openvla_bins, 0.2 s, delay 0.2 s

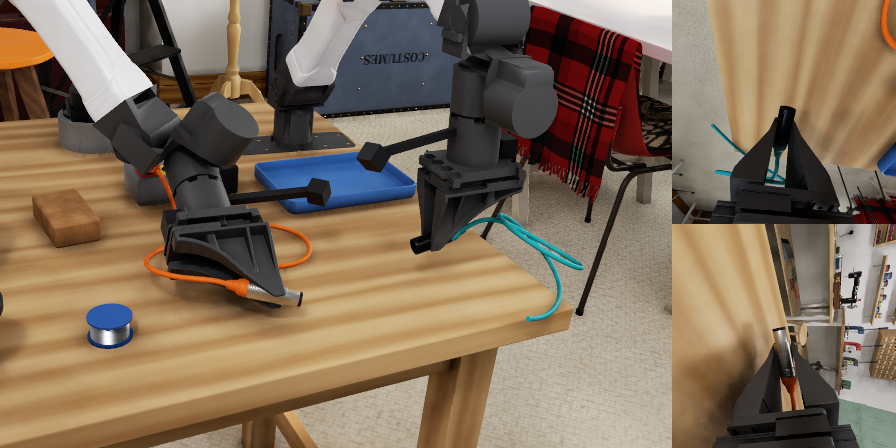R -63 71 850, 34 77 -55, 26 -63 -73, 19. L 109 16 936, -1 91 42, -37 -39 84, 18. Camera 484, 9 -89 -45

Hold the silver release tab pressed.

142 123 135 135 114 122 54 123 139 128 125 118 143 27
